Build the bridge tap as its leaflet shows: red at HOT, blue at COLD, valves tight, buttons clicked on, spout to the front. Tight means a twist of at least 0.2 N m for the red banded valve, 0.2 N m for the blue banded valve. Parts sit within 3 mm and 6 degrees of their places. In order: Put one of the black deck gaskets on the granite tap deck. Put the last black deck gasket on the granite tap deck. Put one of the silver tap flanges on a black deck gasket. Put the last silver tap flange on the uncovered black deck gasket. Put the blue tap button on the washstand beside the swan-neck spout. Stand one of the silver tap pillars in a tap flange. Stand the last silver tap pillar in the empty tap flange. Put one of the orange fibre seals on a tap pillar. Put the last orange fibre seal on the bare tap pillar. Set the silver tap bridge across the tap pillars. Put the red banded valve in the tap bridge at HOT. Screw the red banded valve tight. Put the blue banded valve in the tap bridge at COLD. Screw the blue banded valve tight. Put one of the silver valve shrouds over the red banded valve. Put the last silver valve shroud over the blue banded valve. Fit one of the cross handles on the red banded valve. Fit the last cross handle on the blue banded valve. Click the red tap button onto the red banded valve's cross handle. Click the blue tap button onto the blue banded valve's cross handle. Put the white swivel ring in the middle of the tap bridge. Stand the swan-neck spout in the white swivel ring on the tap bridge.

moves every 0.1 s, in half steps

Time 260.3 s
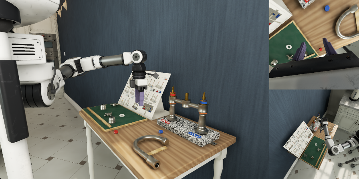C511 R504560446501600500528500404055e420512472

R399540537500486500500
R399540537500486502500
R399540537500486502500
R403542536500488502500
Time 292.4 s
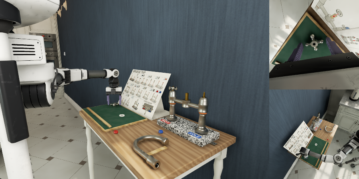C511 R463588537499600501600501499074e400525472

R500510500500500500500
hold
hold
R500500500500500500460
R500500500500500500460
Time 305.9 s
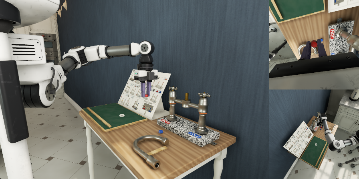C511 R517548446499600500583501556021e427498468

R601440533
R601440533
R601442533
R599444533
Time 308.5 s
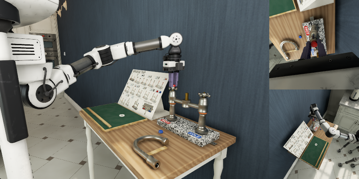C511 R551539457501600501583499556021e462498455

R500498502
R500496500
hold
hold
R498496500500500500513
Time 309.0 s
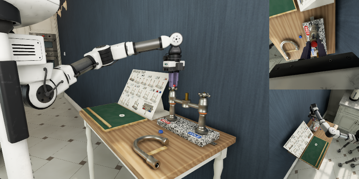C511 R551539457500600501583499556021e462498455

hold
hold
R500496500
hold
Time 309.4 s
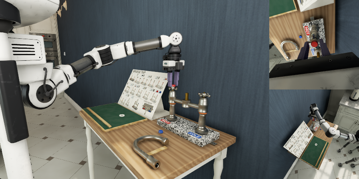C511 R551539457500600501583499556034e462497455

hold
R500490500
R500472500
R494454491500500500503
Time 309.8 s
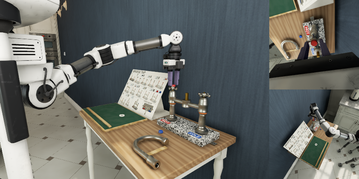C511 R551536457500600501583499556034e462496454

R481446475
R465462456
R450500437
R442536426
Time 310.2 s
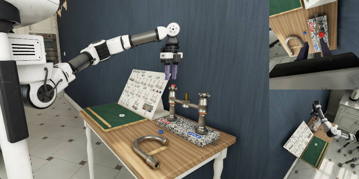C511 R545530449500600501583499556037e457492456

R440558425
R448572433
R459584447
R472594465
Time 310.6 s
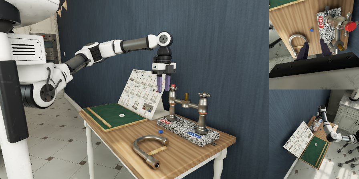C511 R534543435500600501583499556037e448495461

R486598480
R494600491498500500500
R499598496
R500598500
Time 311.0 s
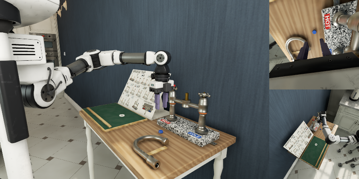C511 R532563433500600500583500556037e447504465

R500596500
R500586500
R500566500
R500542500
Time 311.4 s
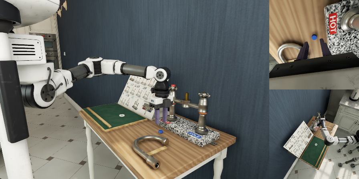C511 R532580433500600500583500556037e448512466

R500520500
hold
hold
hold
R500508500
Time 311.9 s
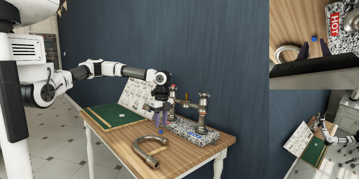C511 R532583433500600500583500556037e448513466

R500520500
R500534500
R500542500
R500536500
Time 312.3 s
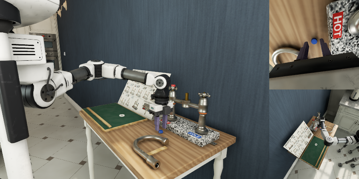C511 R532589433500600500583500556037e449516467

R500524500
R500512500
hold
hold
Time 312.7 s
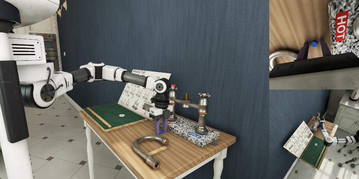C511 R532592433500600500583500556037e449518467

R500500500500500500463
hold
hold
hold
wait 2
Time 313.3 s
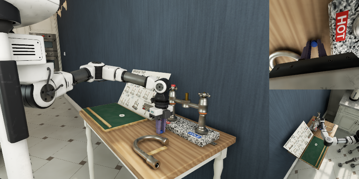C511 R532592433500600500583500556020e449518467

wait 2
R500484500
R500462500
R500430500
R502408500
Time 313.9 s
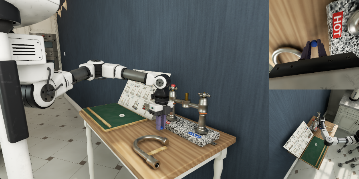C511 R532585433500600500583500556020e449514466

R511396496
R521394494
R534396489
R546402485
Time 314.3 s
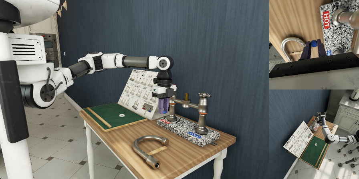C511 R536564432500600500583500556020e451504463

R559410480
R571418477
R579426476500502500500
R585434475
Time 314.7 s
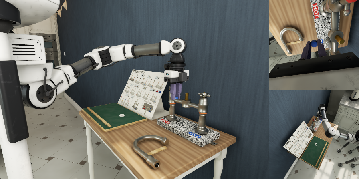C511 R550547427500600500583500556020e464498454

R587438474
R586440472
R584442473
R581448475500500498500
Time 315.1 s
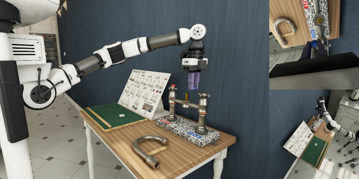C511 R567534421499600500583501555020e480495438

R562470481
R539492490
R518502498
hold
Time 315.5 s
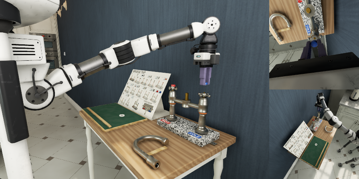C511 R576530419500600500583500555020e489495427

hold
hold
R500514500
R500528500502500502500
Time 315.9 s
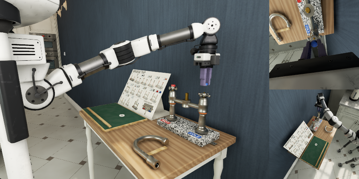C511 R576532419500600500583500555020e489496427

R500538500
R500536500502500500500
R500528500
R500520500
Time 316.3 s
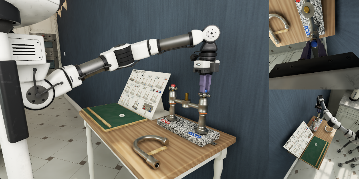C511 R576538419500600501583499555020e488498430

R502514500
R500512500
R500516500
R500520500
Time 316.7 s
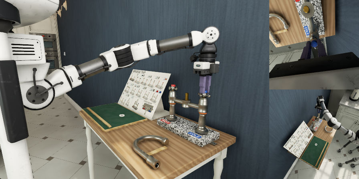C511 R576539419501600501583499555020e488499430

hold
hold
R500508500
R500498500
R500496500
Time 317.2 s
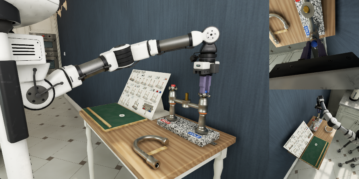C511 R576539419500600501583499555020e488499430

hold
hold
R500496500500500500514
hold
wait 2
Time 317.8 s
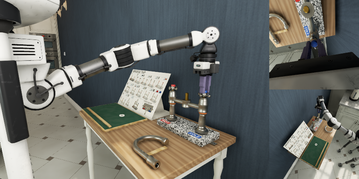C511 R576539419500600501583499555027e488499430

hold
hold
R500492498
R498476498
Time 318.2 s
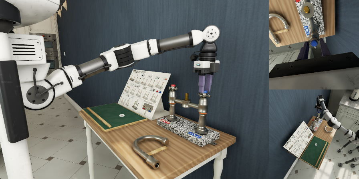C511 R576537419500600501583499555034e488498430

R487464505500500500512
R468464513
R442484524
R419512533
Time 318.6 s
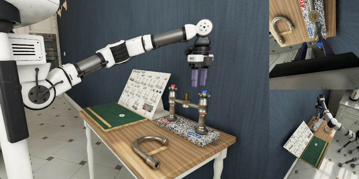C511 R568532422500600501583499555046e483494435

R406536542
R403544544
R403546546
R404546548
